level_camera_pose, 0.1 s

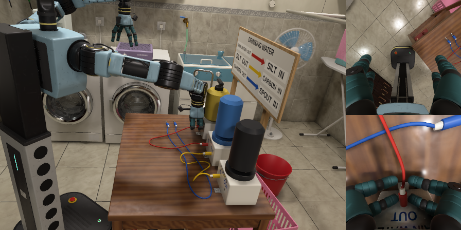R 162 630 1113, 4 100 0, -1 0 100, 14, tips 19 -16 108, 19 15 108, -19 16 108, -19 -16 108. L -229 280 1368, 0 100 0, 82 0 -58, 112, tips 19 66 131, 19 -66 131, -19 -66 131, -19 66 131. Base. Camera 652, 4 45 89, 100 -8 0
R540657528504600500499500600014t500500500i500500500m500500500r500500500 L443570592500600500582500442112t500500500i500500500m500500500r500500500 B500500500

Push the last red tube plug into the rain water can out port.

R540657528504600500499500600024t500496501i500505501m500506501r500495501
